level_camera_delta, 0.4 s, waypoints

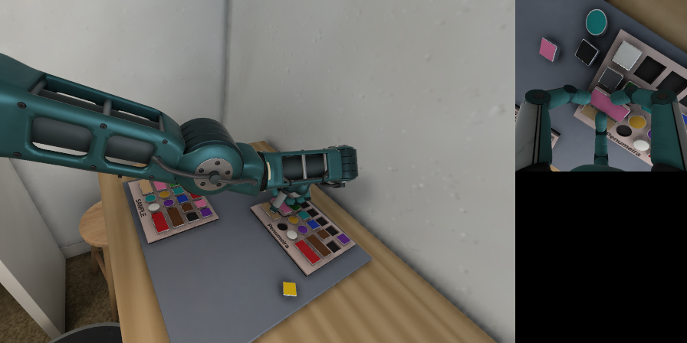R 114 445 492, -17 97 19, 52 25 -82, 32, tips 0 -25 137, 21 12 136, -20 12 136. Base. Camera 476, 7 58 81, 99 -12 0

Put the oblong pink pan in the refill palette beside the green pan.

R500504500500500500485i495497497m504497498 B500500500
